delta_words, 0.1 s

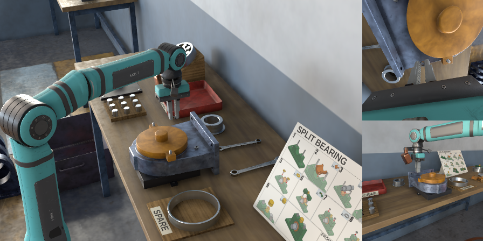R -68 902 1589, -1 100 0, -94 -1 -34, 12. Camera 1054, -2 50 86, 100 5 0

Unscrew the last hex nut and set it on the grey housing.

R right 27 down 16 away 2 cw 27 close 12
